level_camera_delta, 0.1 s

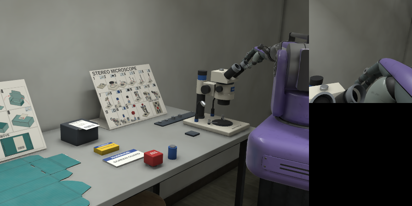R 432 203 1603, -53 71 47, 9 -50 86, 32, tips 16 21 122, 24 68 123, 5 68 123, -8 29 64, -17 31 56. Base. Camera 530, 1 24 97, 100 -3 0

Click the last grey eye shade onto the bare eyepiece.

R499501500500500500485t502519495i499491498m500491497r500500499l501500501 B500500500
